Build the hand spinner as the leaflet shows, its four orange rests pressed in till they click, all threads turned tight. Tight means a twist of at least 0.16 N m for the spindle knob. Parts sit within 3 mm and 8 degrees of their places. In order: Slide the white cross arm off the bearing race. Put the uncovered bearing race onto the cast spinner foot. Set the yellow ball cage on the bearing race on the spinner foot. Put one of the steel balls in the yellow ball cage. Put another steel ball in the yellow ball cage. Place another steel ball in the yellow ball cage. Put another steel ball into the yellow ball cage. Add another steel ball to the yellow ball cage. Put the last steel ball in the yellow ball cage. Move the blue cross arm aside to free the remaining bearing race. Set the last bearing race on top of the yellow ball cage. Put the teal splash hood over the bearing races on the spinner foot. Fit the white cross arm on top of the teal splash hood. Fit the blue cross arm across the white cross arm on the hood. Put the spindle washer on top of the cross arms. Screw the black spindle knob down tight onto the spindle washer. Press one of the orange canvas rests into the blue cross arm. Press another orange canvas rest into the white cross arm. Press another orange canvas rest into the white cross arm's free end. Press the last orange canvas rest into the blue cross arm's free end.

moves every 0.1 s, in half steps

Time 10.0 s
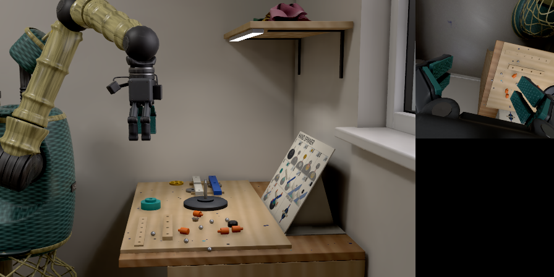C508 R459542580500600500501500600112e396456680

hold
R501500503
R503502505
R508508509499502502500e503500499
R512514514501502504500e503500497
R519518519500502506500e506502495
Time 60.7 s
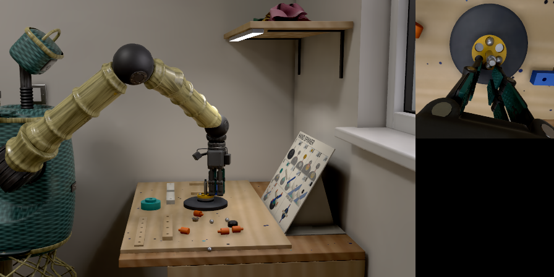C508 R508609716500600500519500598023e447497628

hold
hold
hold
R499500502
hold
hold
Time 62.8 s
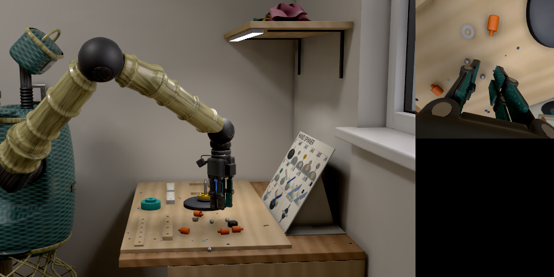C508 R510608668500600500565500576029e431493598

R500512500500500500500
hold
R500500500
hold
R499502502
R499512502
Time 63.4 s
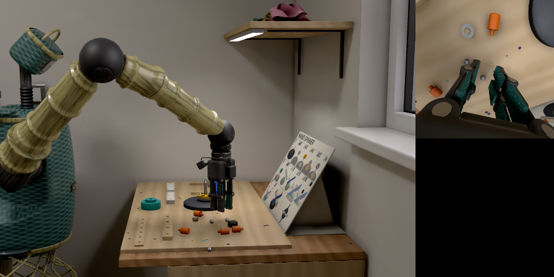C508 R510610668500600500565500576029e431494598

R502522501
R502532501e515514500
R502536501e515516500
R500528500e512512502
R499516502
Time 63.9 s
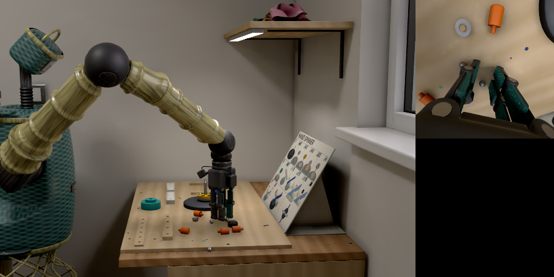C508 R510617668500600500565500576029e435497599

R499506502
hold
hold
R500500500500500500481
hold
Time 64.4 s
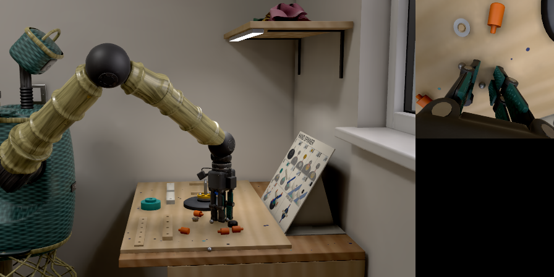C508 R510618668500600500565500576023e435497599

hold
hold
hold
R499500502500500500497
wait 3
R500480500
R500456500
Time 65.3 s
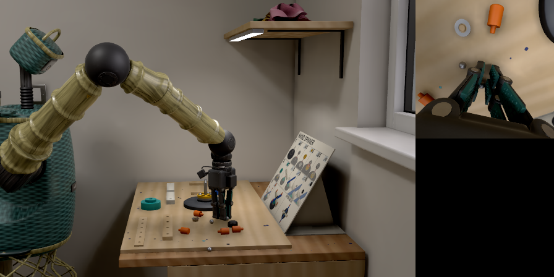C508 R511617668500600500565500576013e434497599

R497428501e471476491
R496412507e467472492
R490422531500504500500e476468511
R482440557500508500500e487466534
R474462584500512500500e498466552
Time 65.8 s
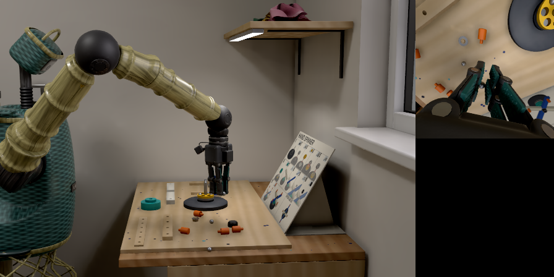C508 R508597677500600500568500573013e428489601

R467476597500514500500e505468564
R466484602500514500500e509470572
R466484602500514500500e506470573
R466480602500514500500e504472575
R466480602500512500500e501476576
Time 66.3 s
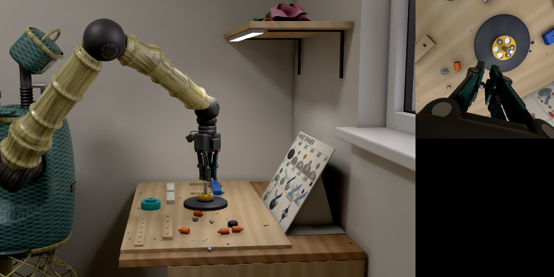C508 R499592704500600499577500564013e429480621

R466482601502512501500e501478576
R467488597502512501500e500480573
R473504580502512501500e505488564
R479524559500508500500e513500552
R490548531500504500500
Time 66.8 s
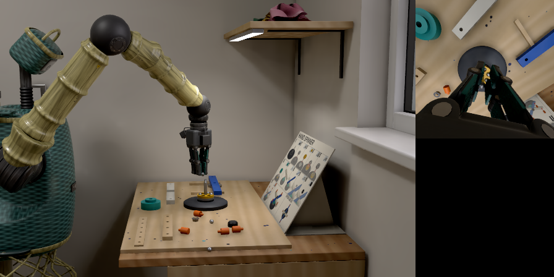C508 R492592724500600499583500556013e430476639

R496560511502502501500
R499552502
R501534498
R500514500
hold
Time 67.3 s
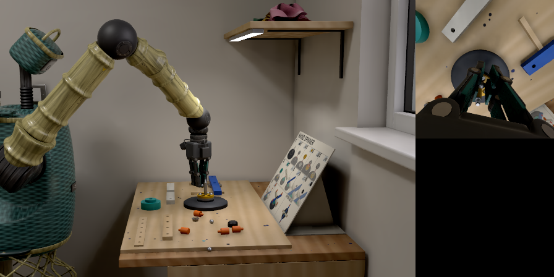C508 R491603726500600500583500556013e434479644

hold
R500512500e507508498
R500524500e512512502
R500528500e513510506
R499520502500500500508e508506507
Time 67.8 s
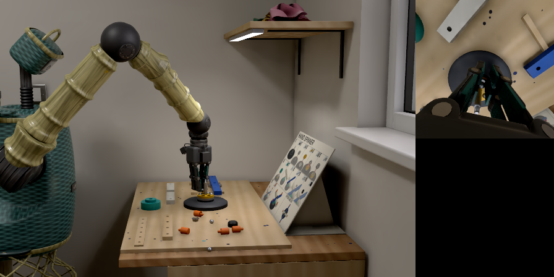C508 R492608726500600500583500556013e436481644

R497510501
R500504500
hold
hold
hold
hold
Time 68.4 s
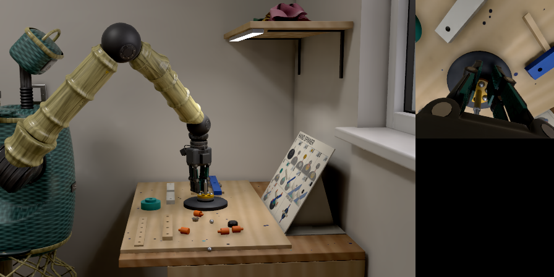C508 R492609726500600500583500556021e437481645

R498482499
R498460499
R500432500e475480480
R500418500e472478475
R501416496e470478476
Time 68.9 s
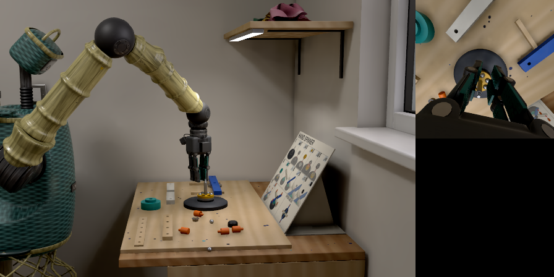C508 R491598726500600500583500556021e432477641

R502428488e472480476
R506460466500504500500e479490466
R511494438500506500503e487498456
R515522419500508500500e492506447
R516532409500510500503e493510443
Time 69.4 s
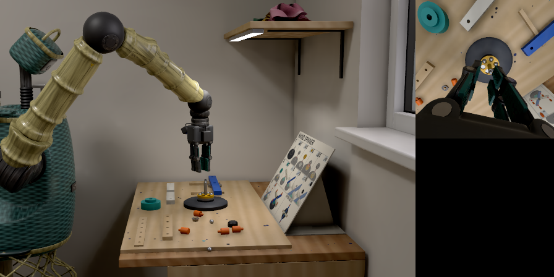C508 R493587716500600500585500553024e426475631

R517534405500510500500e493512441
R517534405500510500500e493512443
R517534405498510499500e494514446
R517534405498510499504e493516448
R517534405498510499500e492516447
